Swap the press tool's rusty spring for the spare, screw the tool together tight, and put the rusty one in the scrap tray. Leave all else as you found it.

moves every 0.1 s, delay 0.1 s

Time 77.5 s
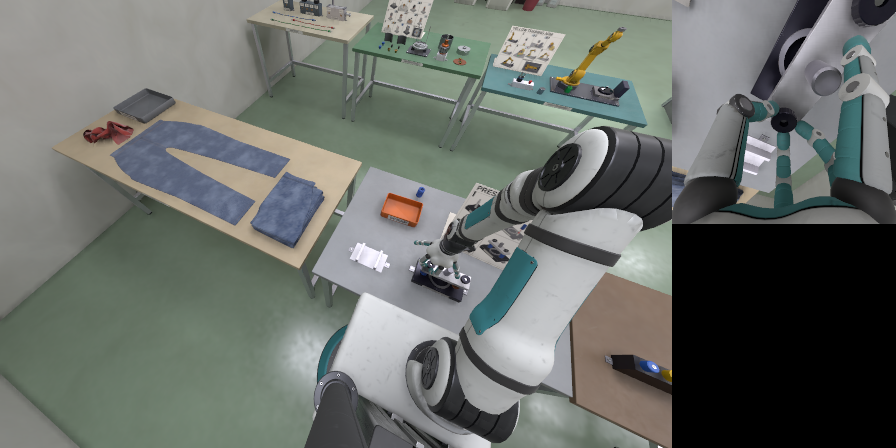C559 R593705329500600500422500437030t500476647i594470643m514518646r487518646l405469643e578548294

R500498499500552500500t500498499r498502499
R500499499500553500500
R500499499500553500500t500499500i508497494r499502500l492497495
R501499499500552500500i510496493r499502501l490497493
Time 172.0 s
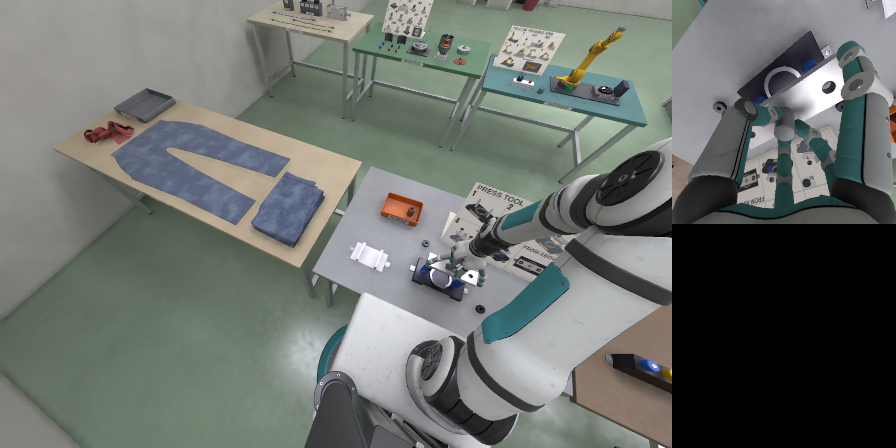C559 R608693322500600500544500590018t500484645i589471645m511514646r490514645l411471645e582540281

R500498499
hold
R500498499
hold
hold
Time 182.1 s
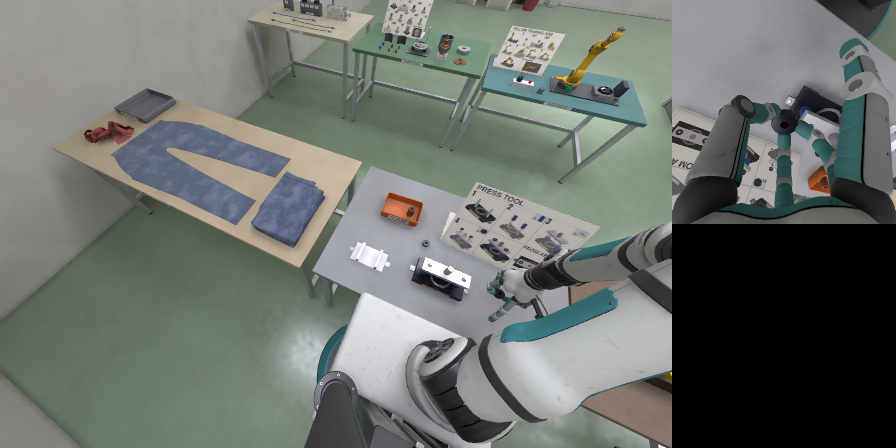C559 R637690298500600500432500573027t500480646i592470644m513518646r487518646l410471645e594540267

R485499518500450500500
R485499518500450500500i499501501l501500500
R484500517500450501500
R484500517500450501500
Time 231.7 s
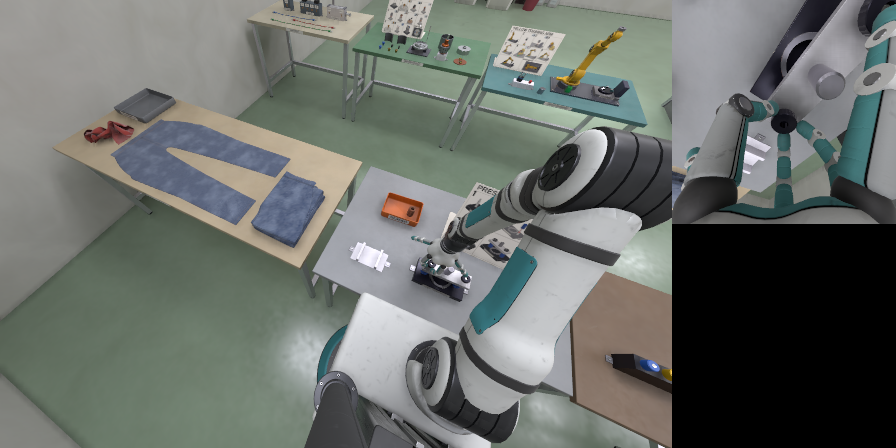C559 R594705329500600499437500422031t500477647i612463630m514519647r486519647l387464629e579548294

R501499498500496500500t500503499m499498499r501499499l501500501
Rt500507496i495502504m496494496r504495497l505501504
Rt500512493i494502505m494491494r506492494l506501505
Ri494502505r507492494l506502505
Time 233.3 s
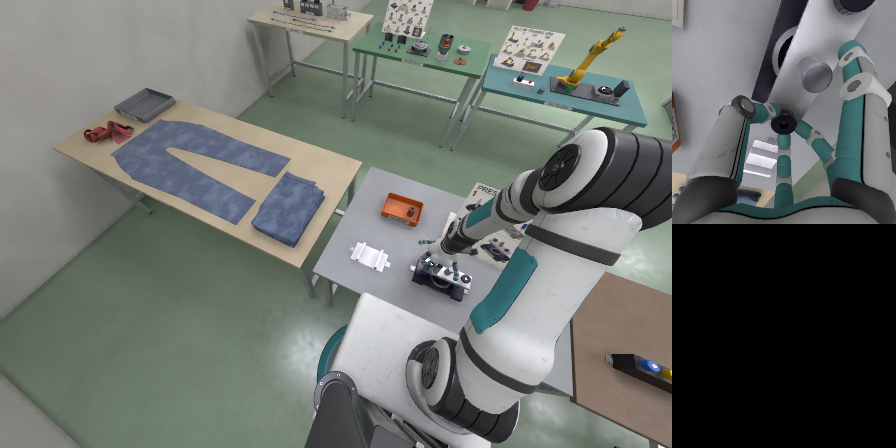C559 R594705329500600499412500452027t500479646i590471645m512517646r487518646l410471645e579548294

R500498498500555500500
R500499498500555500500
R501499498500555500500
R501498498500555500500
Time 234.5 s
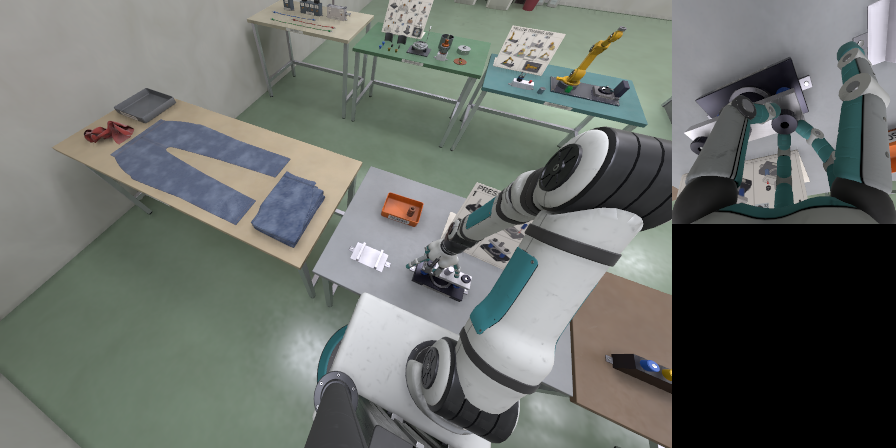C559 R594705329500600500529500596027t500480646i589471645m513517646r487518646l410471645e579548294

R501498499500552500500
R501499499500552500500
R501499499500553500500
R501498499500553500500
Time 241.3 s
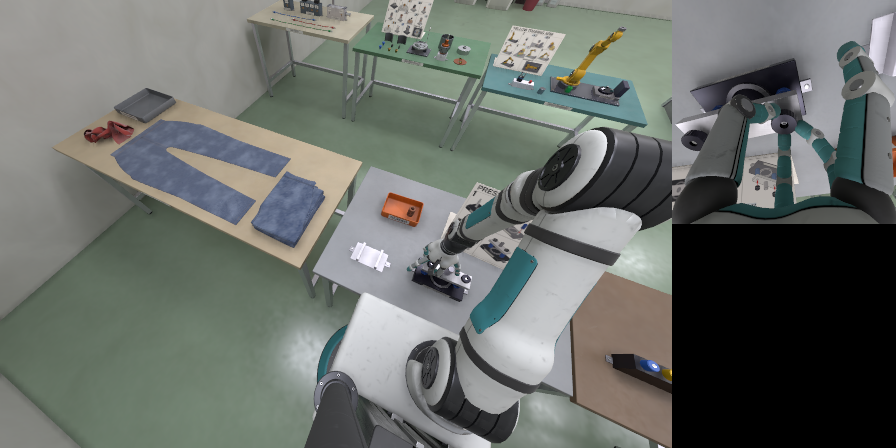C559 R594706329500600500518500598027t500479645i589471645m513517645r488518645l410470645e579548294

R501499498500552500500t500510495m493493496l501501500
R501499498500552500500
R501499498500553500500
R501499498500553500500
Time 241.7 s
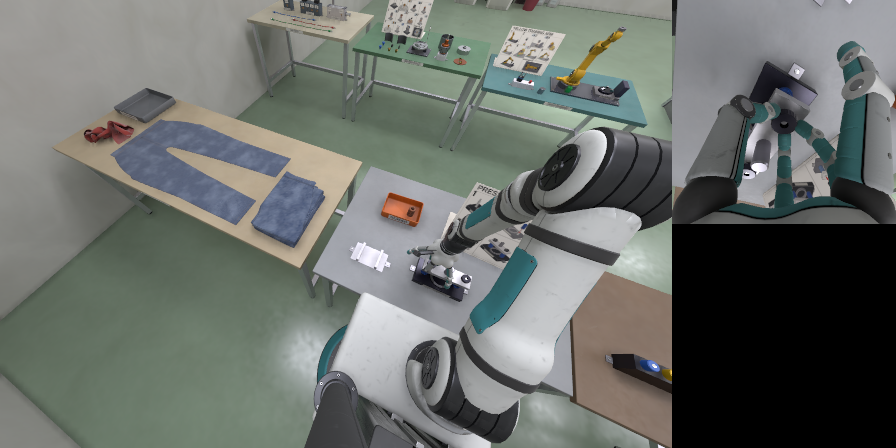C559 R594706329500600500582500558027t500479646i589471645m513517645r488518645l411471645e579548294

R501499498500552500500
R501499498500552500500
R500499498500553500500
R500499498500553500500
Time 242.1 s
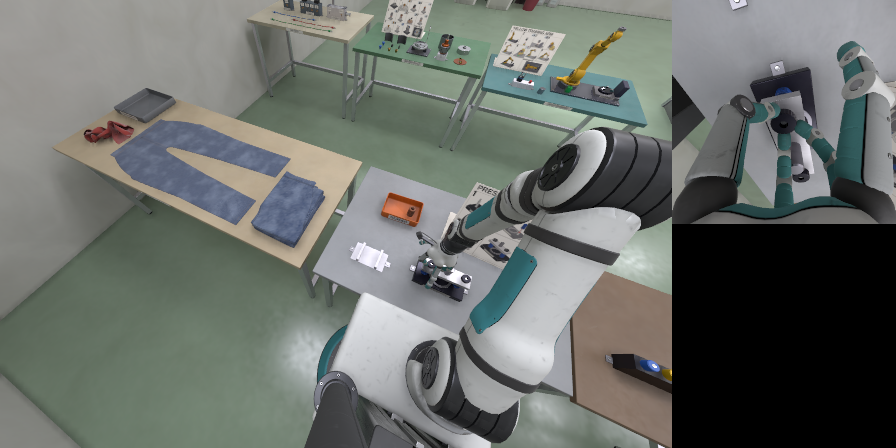C559 R594706329500600500599500484026t500479646i589471645m513516645r488517645l411471645e579548294

R500499498500552500500
R500499498500552500500
R501499498500552500500
R501499498500553500500
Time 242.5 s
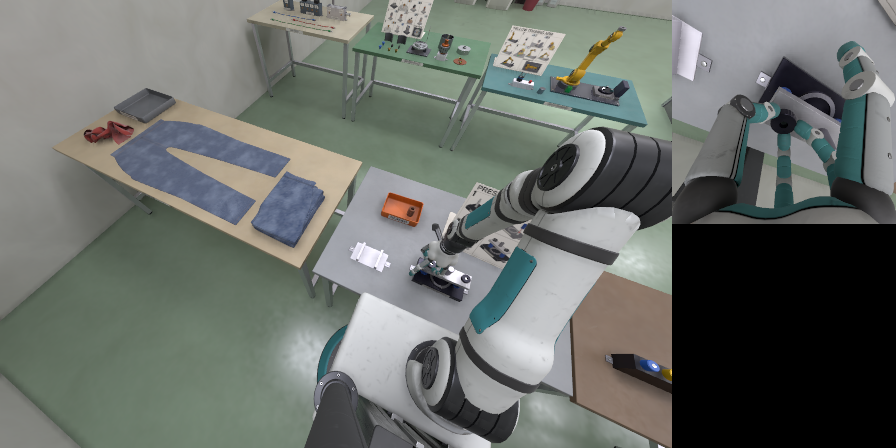C559 R594706329500600500560500420026t500479646i589471645m512517645r487517645l411471645e579548294

R500499498500552500500t500509496m495496497r503494497
R500499498500546500500t500503499m499498499r501498499
R500499498500535500500t500499500m501500500r500501500
R500498499500507500500m501501500
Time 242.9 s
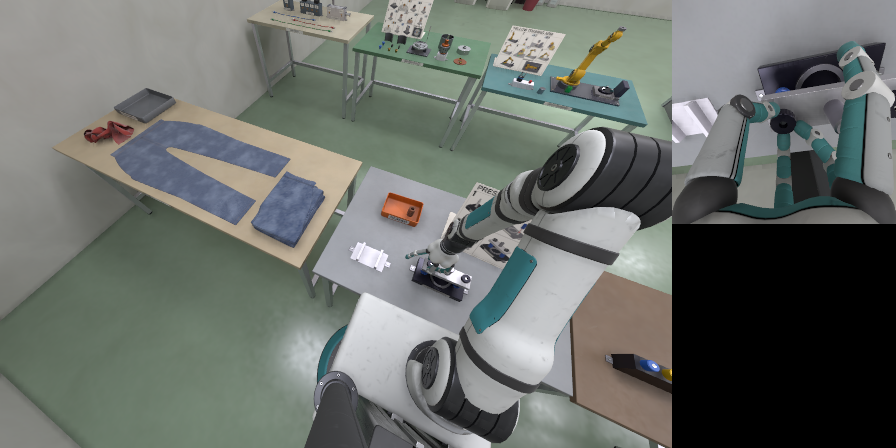C559 R594706329500600500494500400028t500478646i589471645m513517645r487518646l411471645e579549294

R500497499500478500500t500500499r500501500
R501497499500459500500t500500499m500501500r499501500
R501497499500451500500t500498500m501502500r499502500
R501498499500448500500r499501500
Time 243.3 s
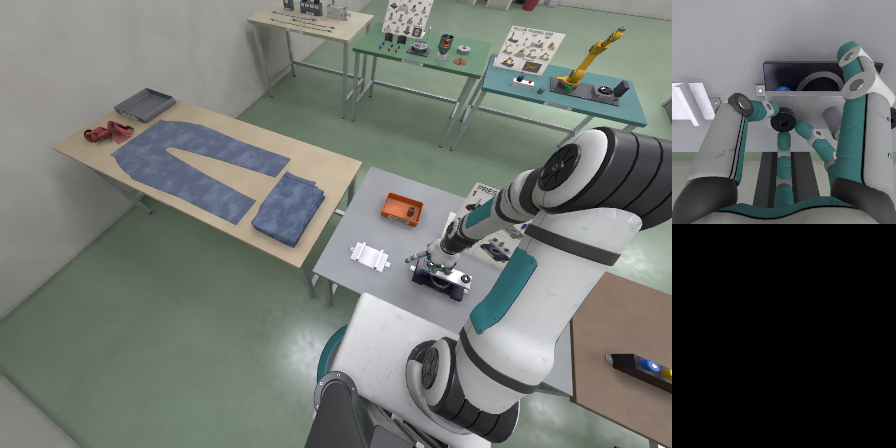C559 R594705329500600499528499404031t500476646i589471645m513518646r486519646l411471645e579548294

R500498499500448500500t500499500m501501500
R500499499500448501500t500499500i510497494m501501500r499501500l490497494
R500499499500448501500t500499500i516495491m501502500l484495491
R501499499501448500500m501502501r499502501
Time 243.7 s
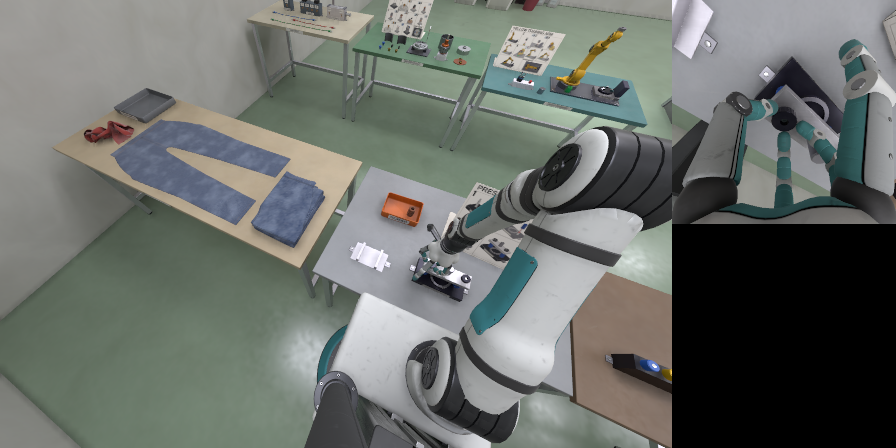C559 R594705329500600499587500450034t500474646i594470642m515520646r485520646l406470642e578548294

R501499499501447500500i511496492l489496493
R501499498500447500500i509497493m501501501r499501501l491497493
R500499498500448500500t500499500i507498494l493497494
R500499499500448500500
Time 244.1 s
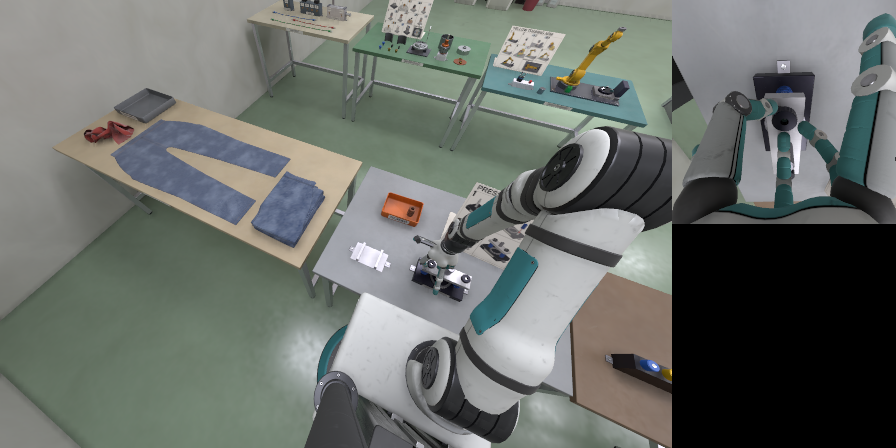C559 R594705329501600500597499525036t500474646i610464632m516522647r485520646l391465633e579548294

R501500499500448500500i501500498
R501500499500448500500i503499497
R500499499500447501500i502499498l499500499
R500499499500447500500
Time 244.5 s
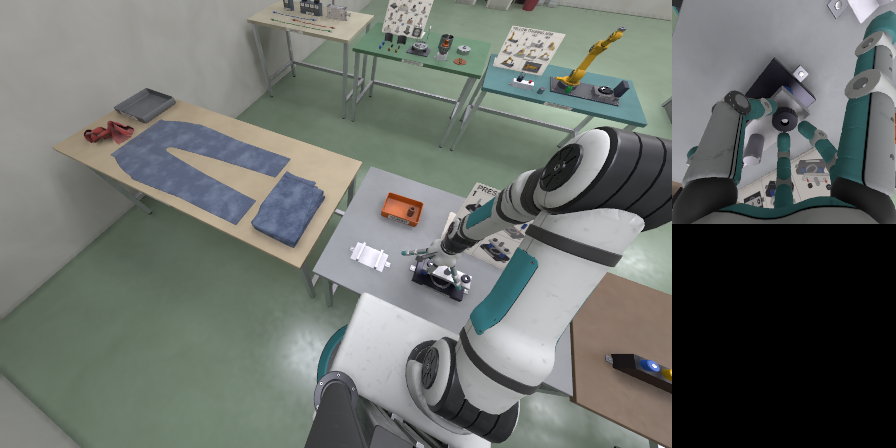C559 R594705329500600500552499585038t500473646i609465632m516522647r484521647l388463630e579548294

R501499499500448500500i504499496
R501499499500448500500
R500499499500448500500l498499498
R500499498500447500500i502499497
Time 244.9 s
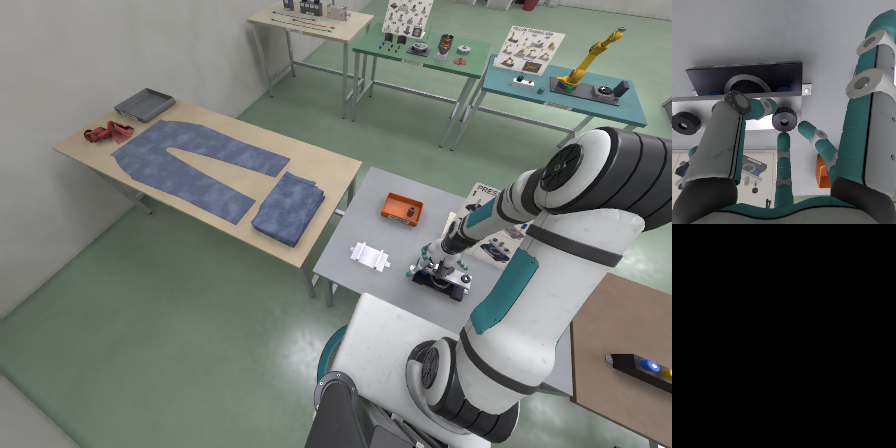C559 R594705329500600500478500597038t500473646i610465632m516522647r484521647l389464631e579548294

R500499498500447500500
R501499499500448500500l499500499
R501500499500447500500i502499498
R500500499500446500500i502499498
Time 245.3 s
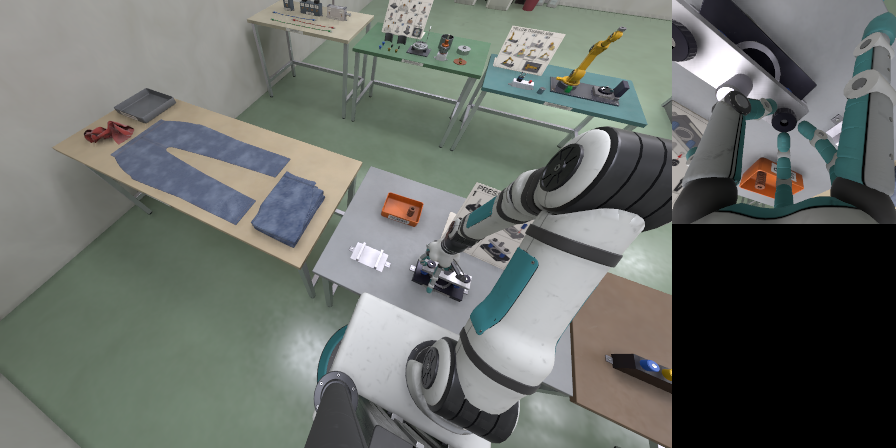C559 R594705329500600500416500554038t500473646i608465633m516522647r484521647l387463629e579548294

R500499499500445500500
R500499499500445500500
R500500498500445500500
R500501498500446501500i505499495m499499500r501500500
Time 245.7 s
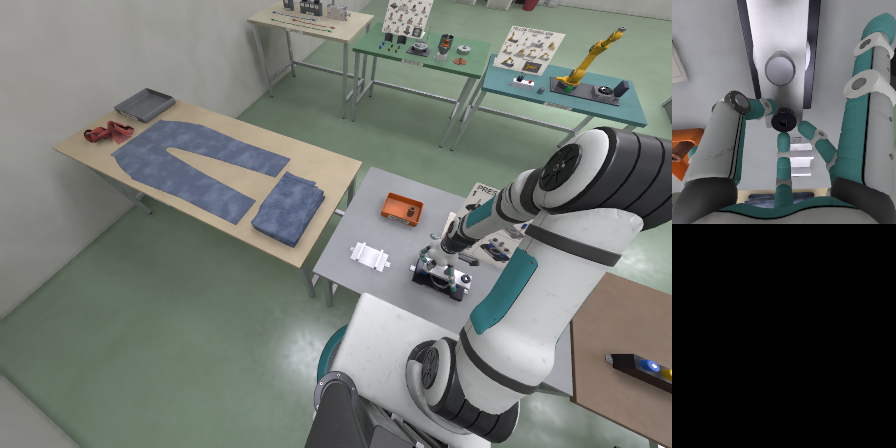C559 R594705329500600499403500476038t500473646i608465634m516522647r484521647l389464631e579548294

R501501498500451501500t500503500m497496500r503497500
R501501499501459500500t500504500r503496500
R500501499501473500500m497496500r503496500
Rt500504501r500499500
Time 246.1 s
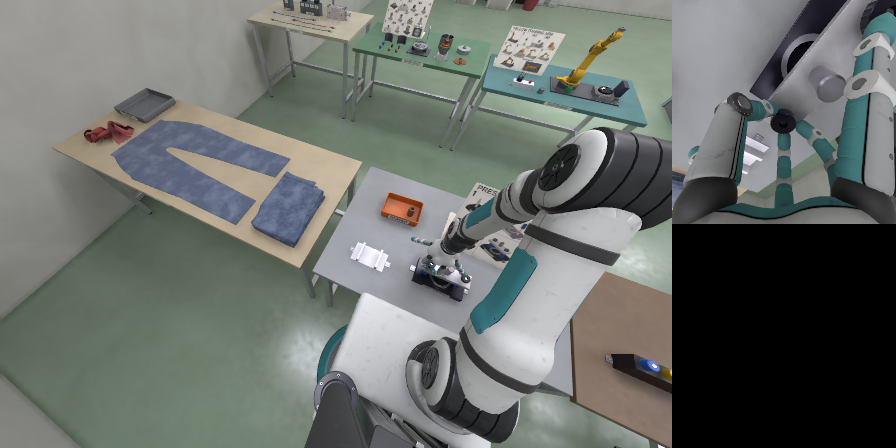C559 R594706329500600500438500421031t500476646i608465633m513518647r486519647l389464631e579548294

R501500499500498500500t500501500m499499499r501498499
Rt500505497i503499497m496495497r504495497l501500500
Rt500510494i499500500m494491495r507491495l503501503
R500499499500511500500t500511494i496501503m494490494r507490494l506502505
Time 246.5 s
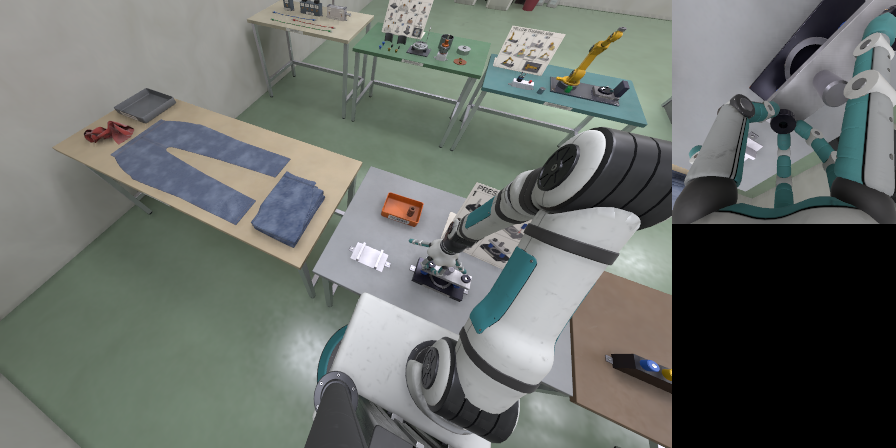C559 R594706329500600500442500418028t500478646i608465634m512517646r487518646l391464632e579549295

R500499499500525500500t500511495i495501504m494491495l506502505
R501499499500539500500i497501502m493491495l506502504
R501499499500549500500i499500501l505502504
R501499499500554500500i499500501l504501503
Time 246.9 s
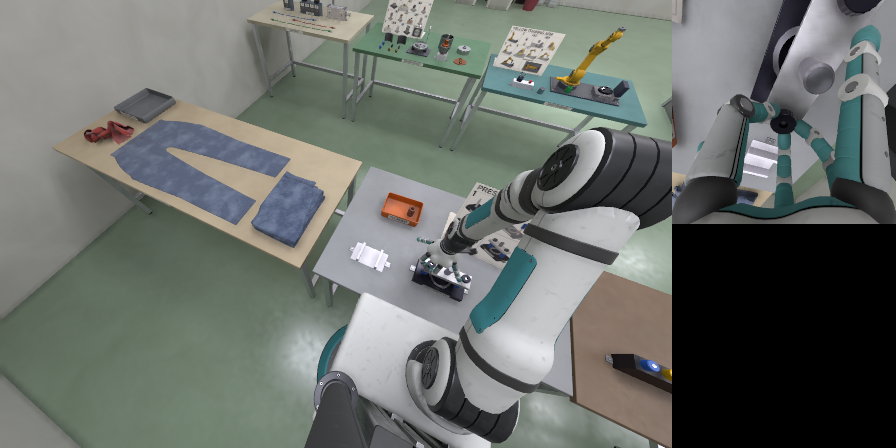C559 R594706329500600499414499449026t500479646i600467640m512516646r488518646l398467638e579549295

R501499498500555500500l505502503
R501499498500555499500l502500501
R501499499500555499500
R501499499500554500500l503501501
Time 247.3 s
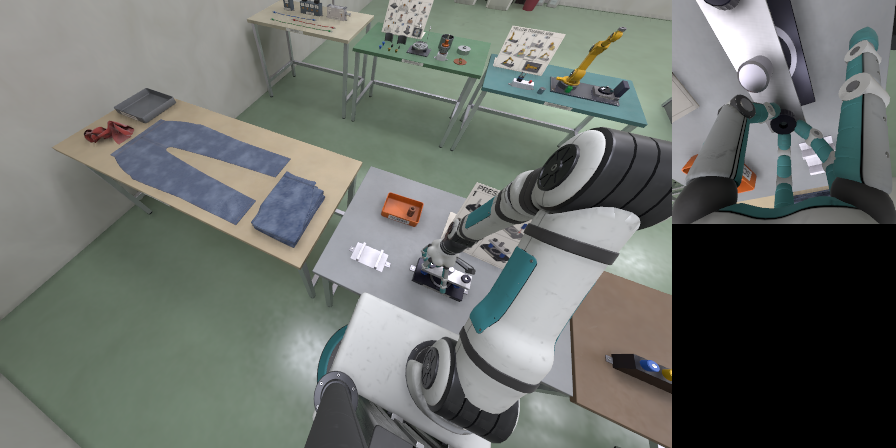C559 R594706329500600500404500527026t500479646i600467640m512517646r488518646l402468641e579549294

R501499498500553500500
R501499498500553500500r506490495l504502502
R501499498500553500500l505502503
R501499498500552500500
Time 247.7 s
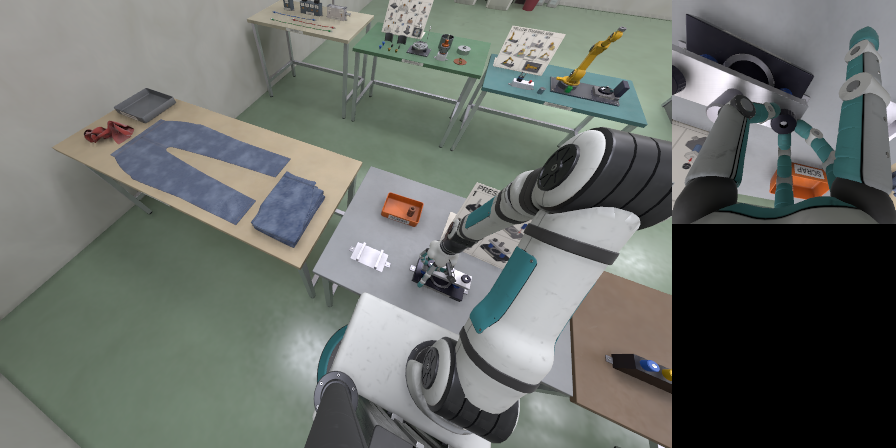C559 R594706329500600500451500587026t500479646i600467640m512517646r488518646l406469643e579549294

R501499498500552500500
R501499498500552500500
R501499498500553500500
R501499498500553500500
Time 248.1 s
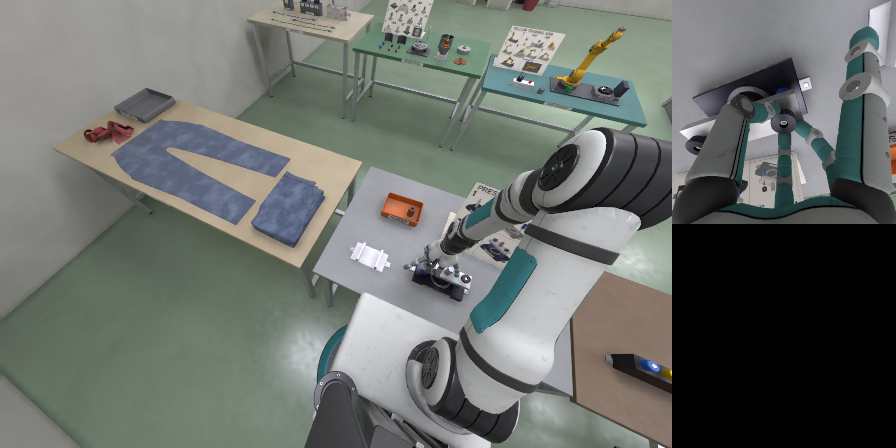C559 R594706329500600500526500597026t500479646i600467640m513516646r488518646l409471645e579549294

R501499498500552500500
R500499498500552500500t500511494m491492494
R500499498500552500500
R500499498500552500500
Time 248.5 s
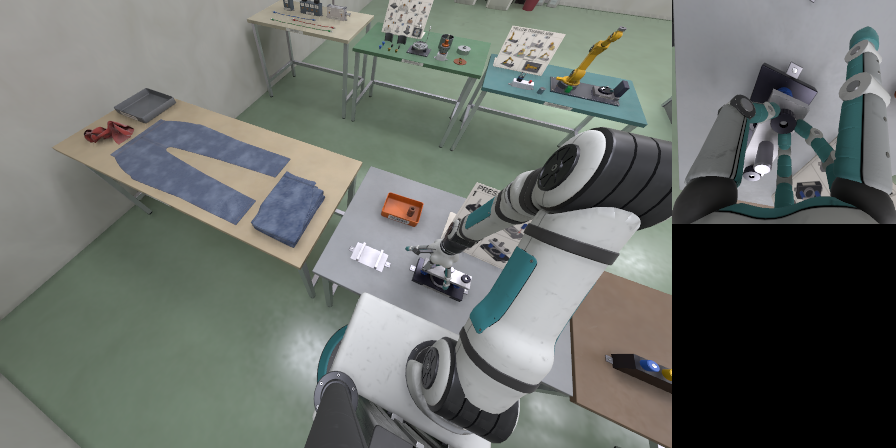C559 R594706329500600500586500551026t500479646i600467640m512517646r488517646l410471645e579549294

R500499498500553500500
R500499497500553500500
R500499498500552500500
R500499498500552500500
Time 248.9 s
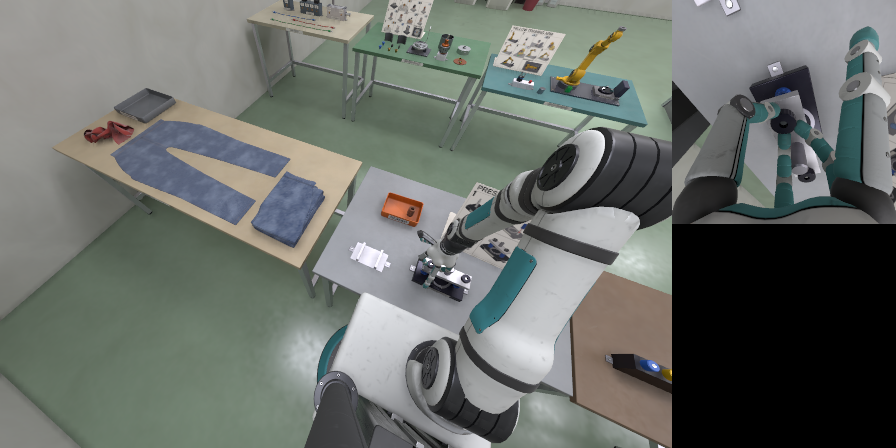C559 R594706329500600500597500476026t500478646i600467640m512517646r488517646l410471645e579549294

R500499498500553500500
R500499498500553500500
R500499498500552500500
R500499498500552500500
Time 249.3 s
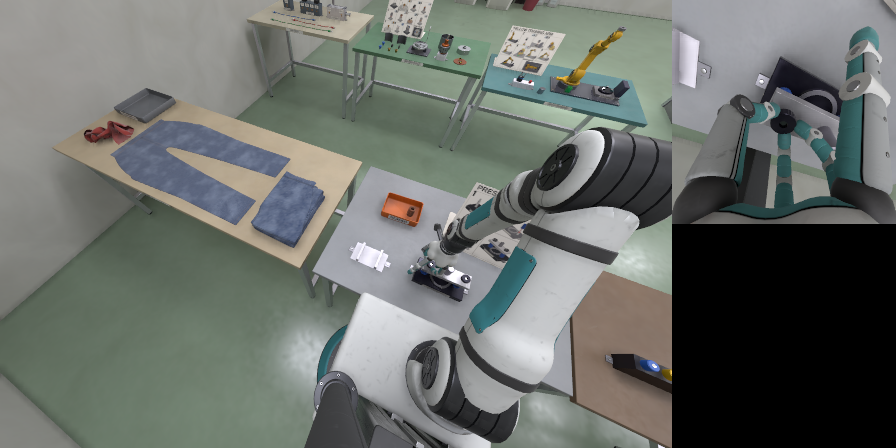C559 R594706329500600500553500415026t500478646i600467640m512517646r488517646l410471645e579549295

R500499498500549500500t500506497m496495497r503495497
R500499499500543500500t500501500m500499500r500499500
R500499499500532500500t500499500m500501500r500501500
R501499499500516500500m500501500r500501500
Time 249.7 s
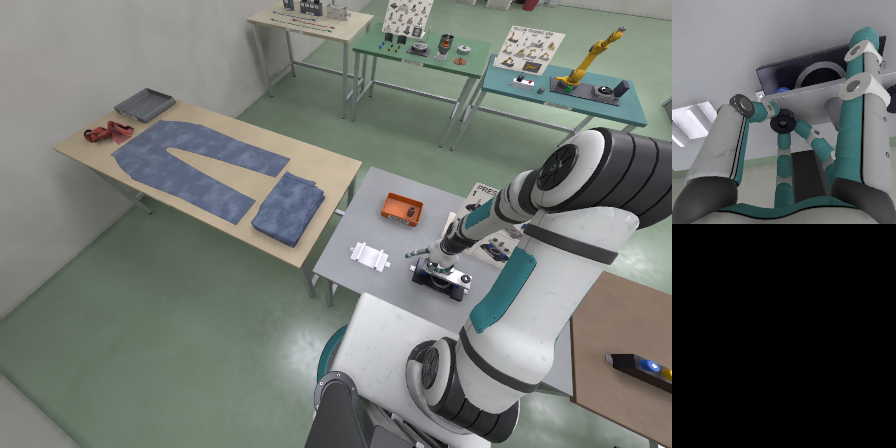C559 R594706329500600499489499401028t500477646i600467640m513517647r487518647l410471645e579549295

Rm500501500r499501500
Rt500500499m500501500
R500499499t500497499m502503499r498502499
Rm501502500
Rt500498500i502500499m502502500r498502500l497499499
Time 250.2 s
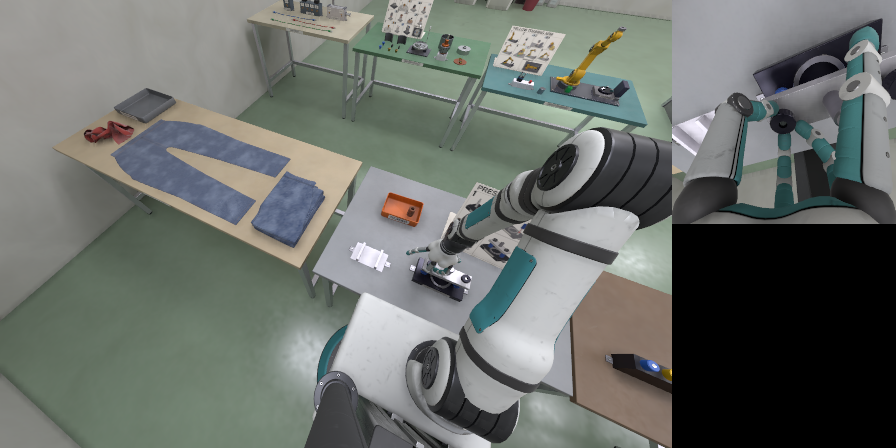C559 R594706329500600499481499402031t500475646i600467640m513518646r487520646l410471645e579549295

Rt500500501i507498495m502502501l488496493
Rt500500501l487496492
hold
Ri504499497l491497493
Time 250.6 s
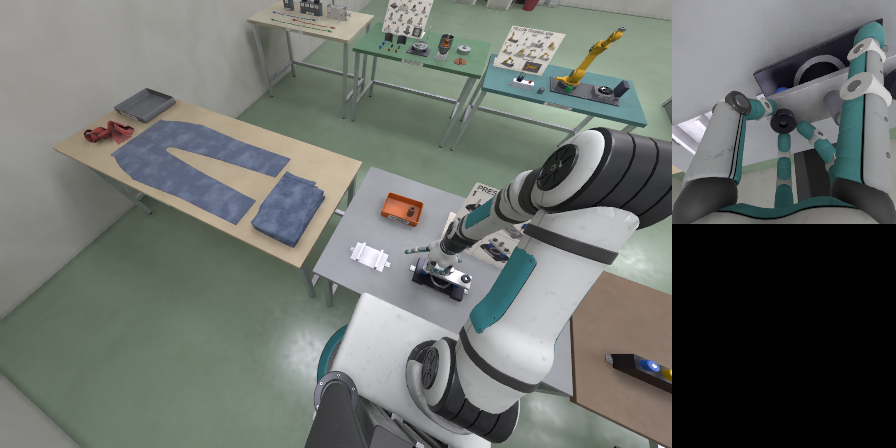C559 R594706329500600499481499402036t500474646i604466637m515521647r485521646l400468640e579549295

Ri504499497l492497493
R500499499500499500500i504499497m500501500l493497493
R500499499500488500500i504499496l495498495
R500498499501473500500i504499496l496499497
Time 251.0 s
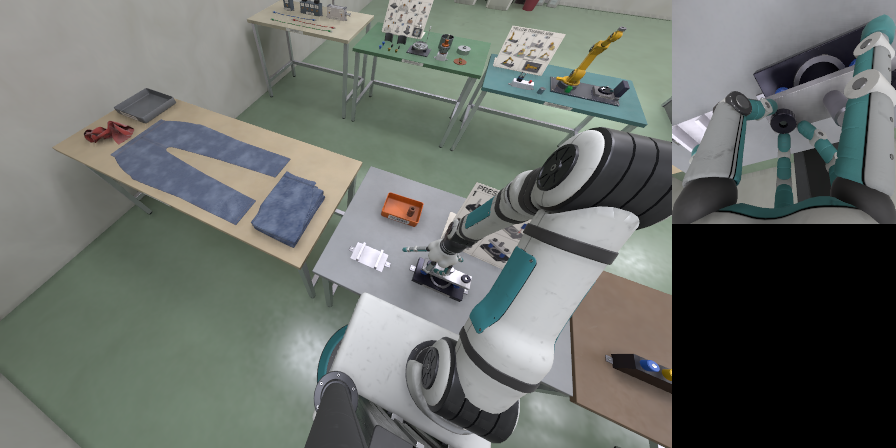C559 R594706329500600499481499402037t500473646i608465634m516521647r485521646l391465632e579549295

R500497499501460500500i504498496
R500497499500452500500
R500498499500449500500
R501498499500448500500
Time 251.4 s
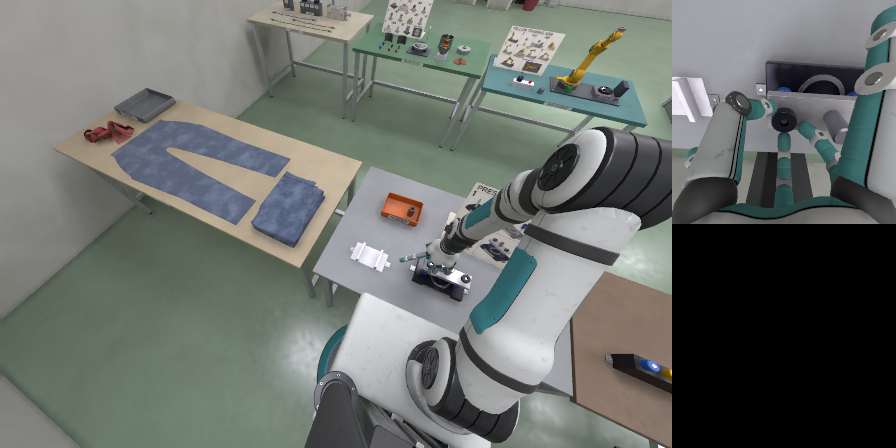C559 R593705329500600500534500406037t500473646i612463630m516522647r485521646l387463629e578548294

R501499498500448500500
R501499498500448500500
R500499499500448501500
R500499499500448501500
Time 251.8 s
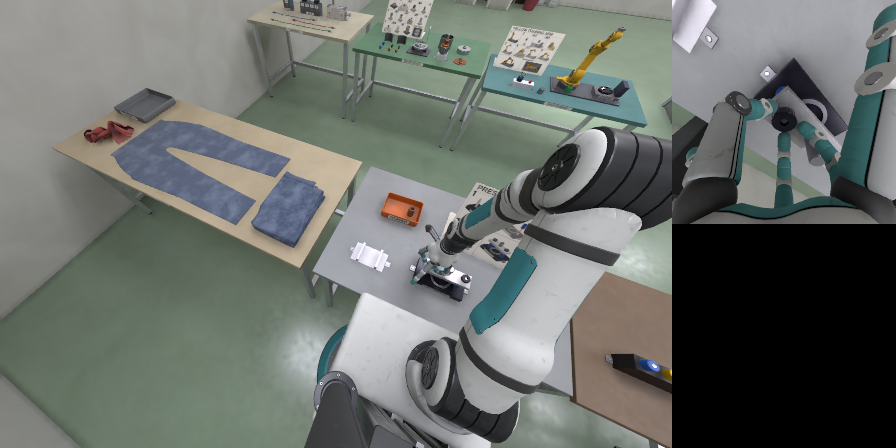C559 R594705329501600500590499456037t500473646i613463629m515522647r485521646l387463629e578548294

R500500499500448500500
R501500499500448500500
R500499499500448500500
R501499499500448500500
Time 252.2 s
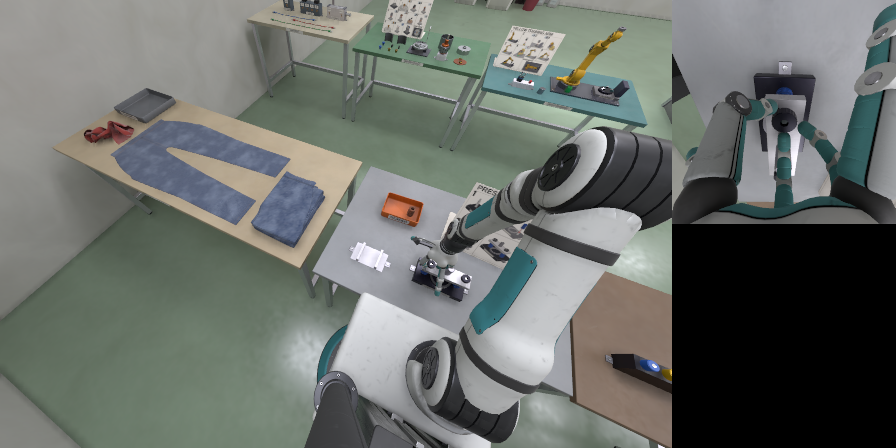C559 R593705329500600500595500531037t500473646i613463629m515522647r485521646l387463629e579548294

R500499499500447500500
R500499499500448500500
R500499499500448501500
R501500498500448501500
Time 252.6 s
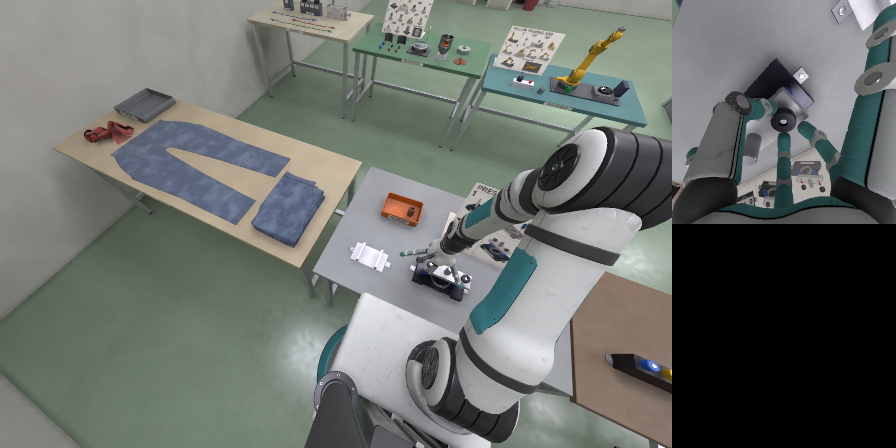C559 R593705330500600500547500588037t500473646i613463629m515522647r485521646l387463629e578548294

R501501498500448500500
R500501499500450500500t500502500m498497500r501498500
R500501499500457500500t500505500m497495500r503496500
R500501499501468500500
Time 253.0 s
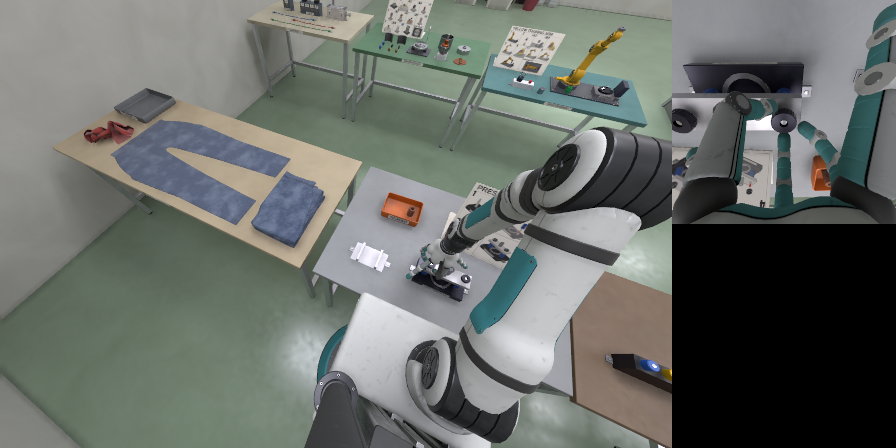C559 R593706329500600500474500596036t500474646i613463629m515522647r485521646l387463629e579548294

R500501498501484500500t500505500m497495499r503496500
R500500499500495500500t500499500m497495500r503496500
Rt500509495i499501501m495493496r505493496l501500501
Rt500521487i495502505m489484489r511485489l504501503
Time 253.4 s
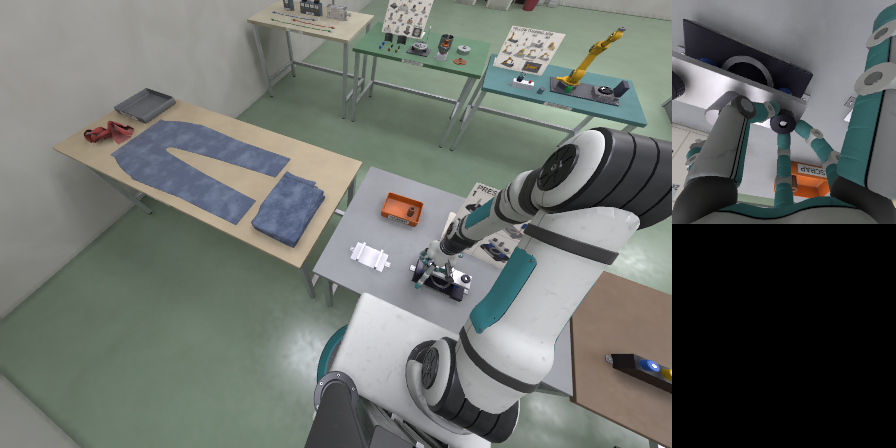C559 R593706330500600500447500584028t500477647i613463629m512517647r487518647l387463629e579549295

R501499498500507500500t500532478i494502505m484477481r516478482l506502506
R501499498500524500500i494502505r516478482l506502505
R501499498500538500500i494502505m484478482l506502505
R501498498500543500500i494502505l506502505
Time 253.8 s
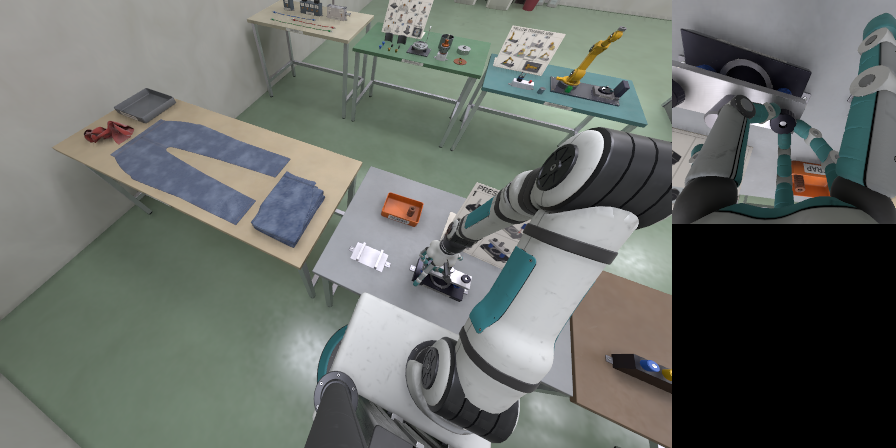C559 R593706329500600500460500592024t500479646i607465634m511516646r489517646l392465634e579549295

R500498498500543500500i494502504l506502505
R500499498500544500500i494502504l506502504
R500499498500544500500
R500498498500544500500i494502504r515477482
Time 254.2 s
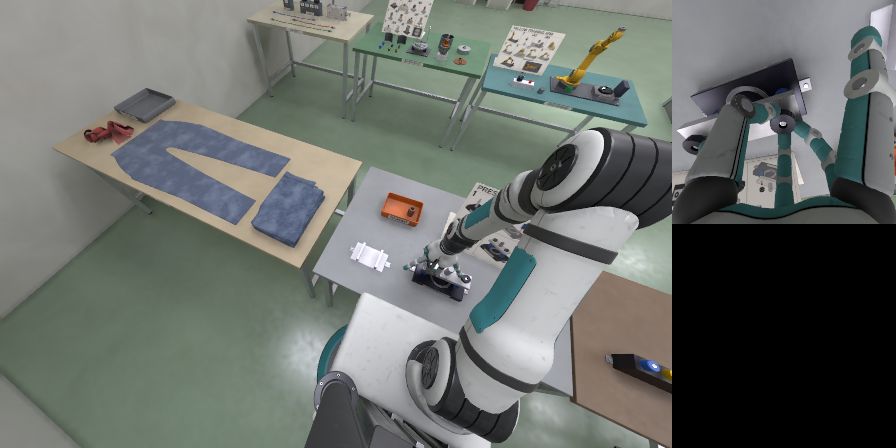C559 R593706329500600500522500597024t500479645i600467640m511516646r489517646l399467639e579549295

R500498498500543500500m484477481l504501502
R500499498500543500500l505502503
R500499498500542500500
R500498498500537500500t500529480r514476482l504501502
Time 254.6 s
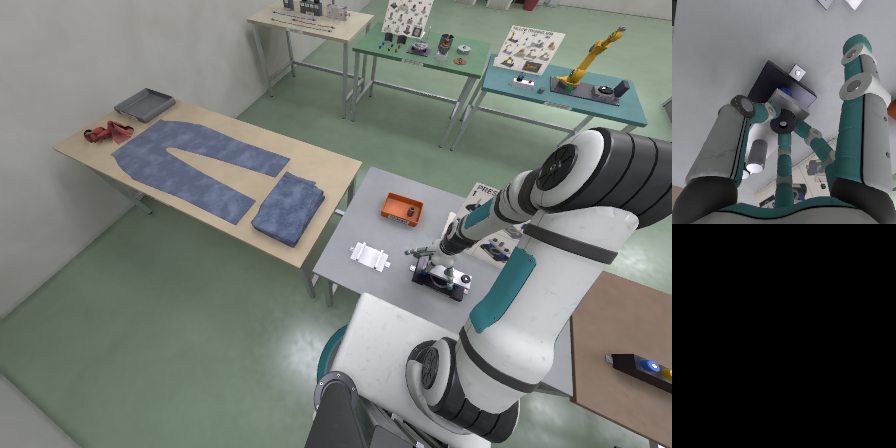C559 R594706329500600500576500565024t500479645i594469643m511516646r489517646l404469642e579549295

R499498498500531500500
R499499498500525500500
R499498498500522500500r513475482l502501501
R499498499500520500500
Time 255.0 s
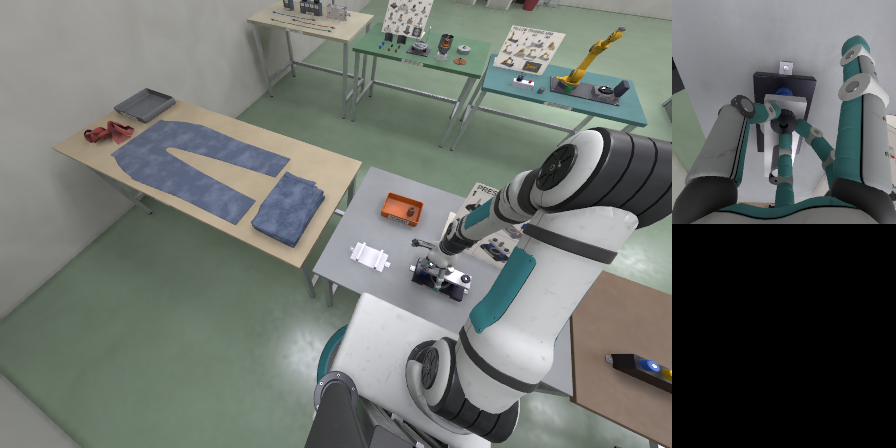C559 R593707329501600500597499523024t500480645i594469644m513515646r490518646l408470644e579549295

R499499499500518500500m480478480r510474482l502501501
R500498499500516500500
R500498499500515500500
R499498500500515500500m478480480r508473482l501500500
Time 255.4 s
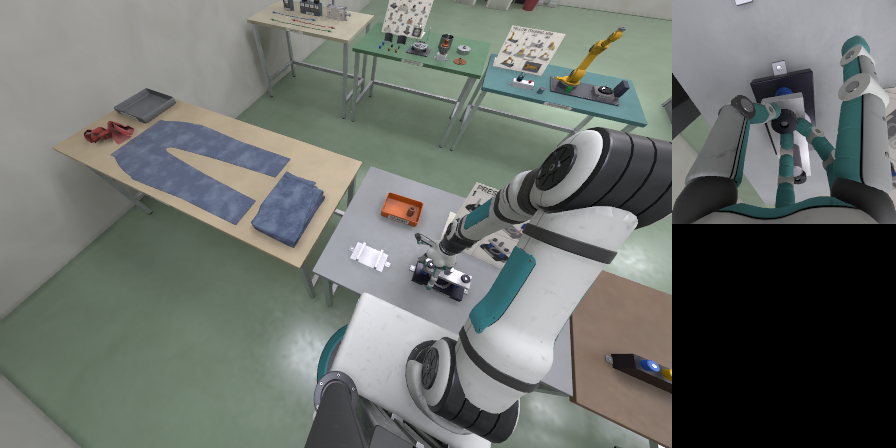C559 R593706329501600500600499497024t500480645i594469644m515514646r492518645l410471645e579549295

R499498500500515500500
R500498499501514500500
R500498499501514500500
R500498500500514500500t501529480m476481480r506471482
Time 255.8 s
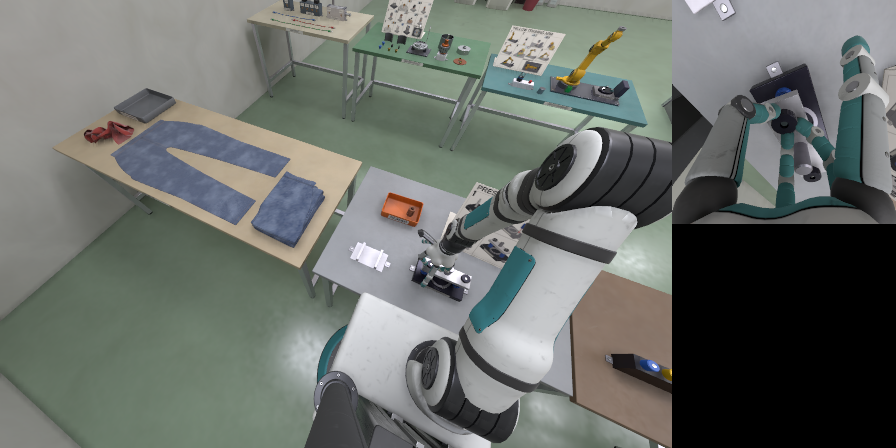C559 R593707329501600500597499477025t500480645i594469644m515514646r493519645l411471645e579549295

R500498499500515500500
R499498496500514501500t501528481m478484483r506469481
R498498496500514501500
R498498496499513500500t501528481r505468481
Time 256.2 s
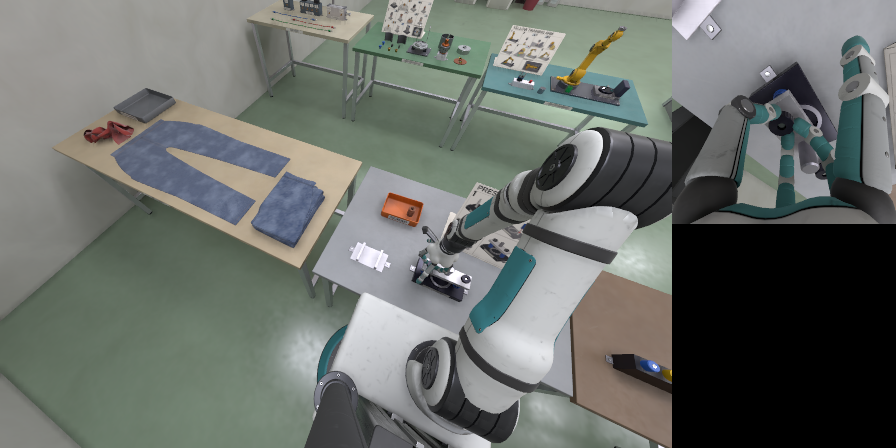C559 R594707330500600501591500458023t500480645i594469644m513512645r492520646l411471645e579549294

R498498495499510500500t501528480m478486484r505467480
R498498495500506500500t502528481m477487485r504466480
Rt502528481m477488485r503465480
Rt502528481m478489486r503465479
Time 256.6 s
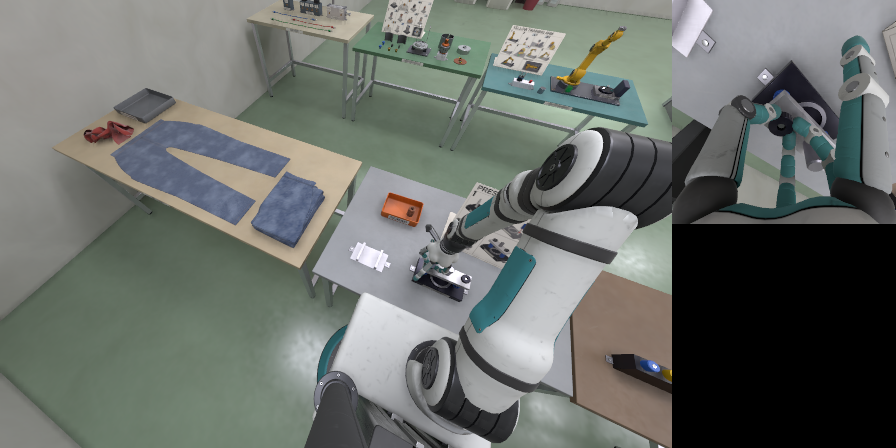C559 R594706330501600501584500446022t500481645i594469644m513510644r493521646l411471645e579549294

Rt502527481m480490486r504465478
Rt501517490m488493493r505477488
R496498493t500503499m498499499r501496499
Rt500499500m501500500r500501500
Rm500501500
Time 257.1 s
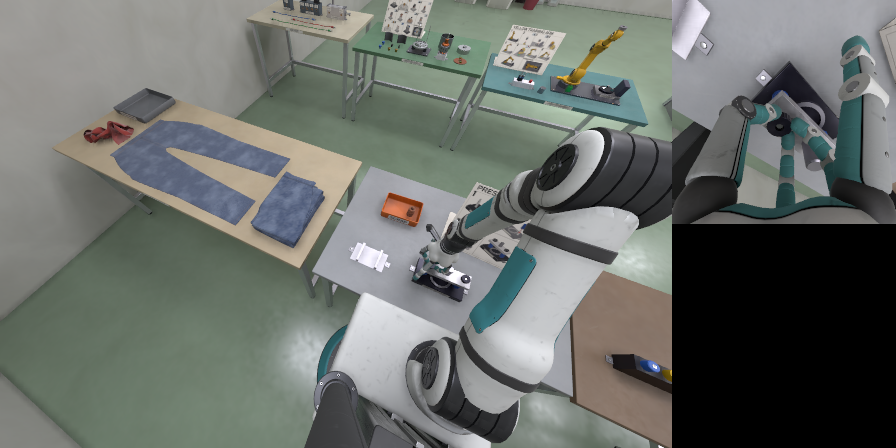C559 R594706330501600501584500445023t500480645i594469644m512511645r492521646l411471645e578549294

Rt500500499m498500499r498499500
R499499497t500500499m496500498r498499499
Rt500497499m497502498r497502499
Rt500492500i509497494m501509498r493504499l489497494
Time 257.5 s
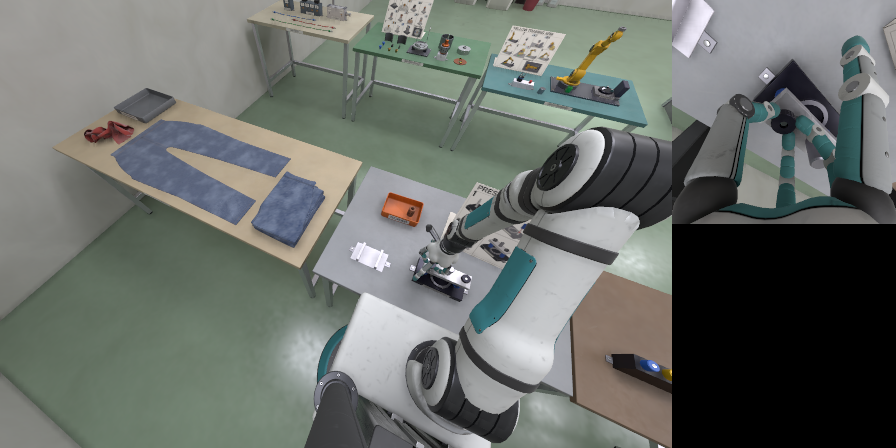C559 R594706330501600501583500445029t500478645i594469644m518512646r491523646l411471645e579549294

Rt500491501i511497493m502511499r492503500l487496492
Rt500495501i511497493m501512500r494501501l487496492
R500497499t500499501i509497493m500507502l489496492
R500492499m499502502r499499501l491497494
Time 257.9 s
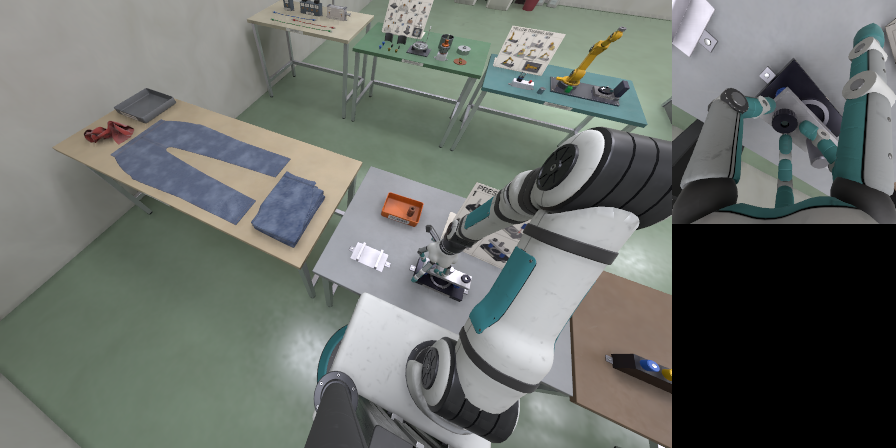C559 R593706329500600500584500445043t500470646i604466637m518522645r484525646l400468638e579549295

R501485499t500495500m502503501r496503500l493498495
R501476499t500491500i504499497m505505500r495506500l494498495
R501467499t500489500i504499496m507508500r493509500
R500458498t500489500i504499496m507510500r493510500
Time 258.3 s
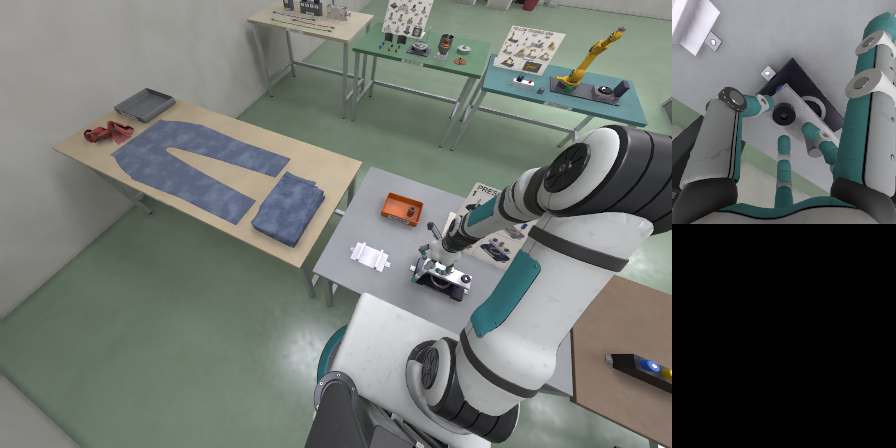C559 R593700329500600500584500445052t500466646i609465633m520527646r480527646l390464632e577545290

R499452496t500489500m507510500r493510500
R498450493t500489500m507510500r493510500
R496455488t500492500
R494465483
